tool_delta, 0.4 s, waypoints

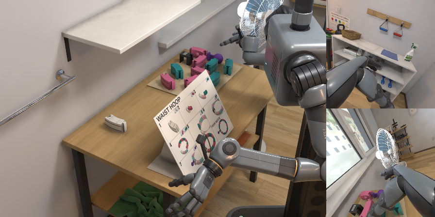R 314 981 2026, -68 47 57, 64 0 77, 96, tips 17 -13 122, 29 106 123, 6 107 125, -18 107 121. L 9 965 930, -83 56 0, 1 1 100, 96, tips 17 13 122, 29 -106 123, 6 -107 125, -18 -107 121. Camera 1205, -1 57 82, 100 2 0

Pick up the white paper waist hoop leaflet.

R420500542t500500500i500500500m500500500r500500500 L425501551t500500500i500500500m500500500r500500500
